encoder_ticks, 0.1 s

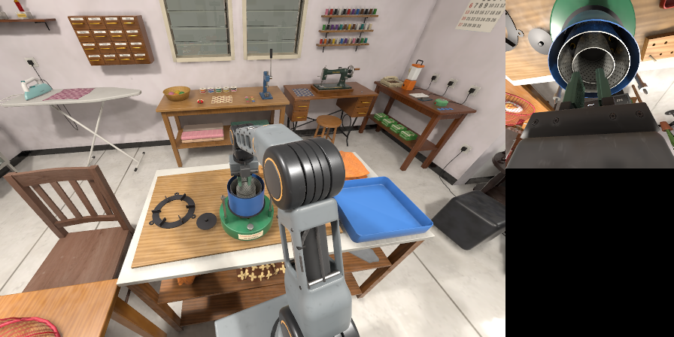R joints -1 22 94 1 65 9, 528 8 246, -1 1 -100, -14 -99 -1, 22. Torso joints 506. Base. Camera 20 140 744, 73 -24 -64, -31 -95 0
2039,2298,3114,2056,2787,2146,22,506,0,0,2048

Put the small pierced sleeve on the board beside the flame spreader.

2048,2300,3124,2053,2776,2138,22,507,0,0,2048
